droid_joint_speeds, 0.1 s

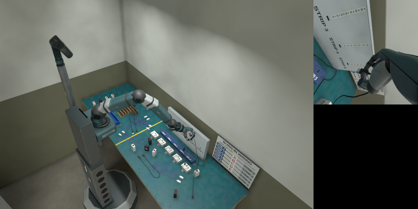R joints 43 57 85 -17 -51, 580 -503 239, 0 -64 -77, 100 -7 6, 4, tips 19 32 107, 19 58 109, 6 45 62. Torso joints 819. Base. Camera -431 -1198 1617, 51 57 -65, 75 -66 1

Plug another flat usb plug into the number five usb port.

[0.05, 0.38, -0.30, -0.05, -0.37, 1.00, -0.002, 0.029, -0.024, 0.009, -0.033, -0.023, 0.000, 0.000, 0.000, 0.000, 0.000, 0.000, 0.00]
